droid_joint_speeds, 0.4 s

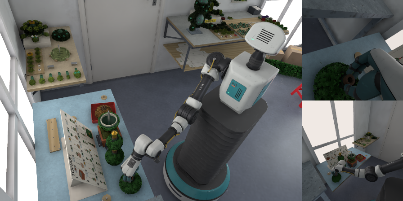R joints 46 -9 49 -4 -54 -5, 678 -119 82, 0 0 -100, 98 18 0, 17, tips 15 29 124, 24 61 125, 6 60 125, -10 41 58, -22 41 52. Torso joints 296. Base. Camera 1036 241 1197, -53 -46 -71, -73 68 11

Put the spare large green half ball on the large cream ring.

[-0.16, 0.07, 0.79, 0.45, -0.71, -0.68, 0.98, 0.000, 0.004, -0.002, 0.000, -0.003, 0.000, 0.000, 0.000, 0.000, 0.000, 0.003, -0.002, 0.000, 0.000, 0.000, 0.000, 0.000, 0.000, 0.000]
